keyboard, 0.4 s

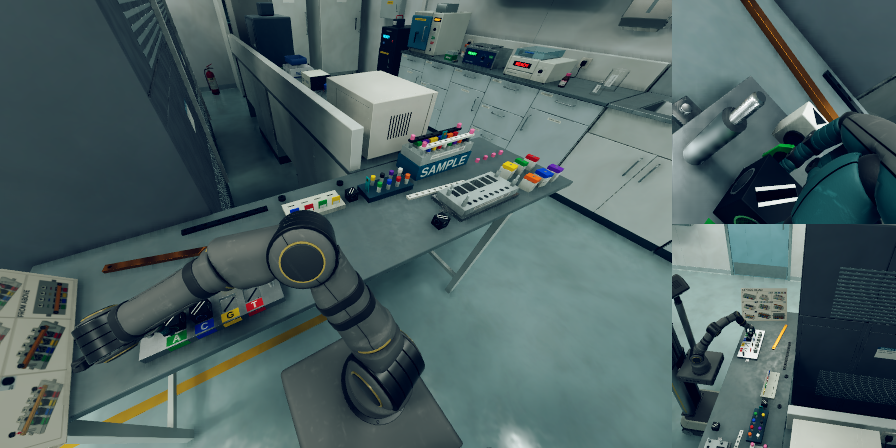R -386 533 206, 0 100 1, -44 -1 90, 31, tips 14 9 104, 13 68 106, 6 37 56. Base. Camera 583, 0 72 70, 100 0 0

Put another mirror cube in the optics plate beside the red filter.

> d3 r20 w3 thumb 0 1 0 index -1 0 0 middle 0 0 3
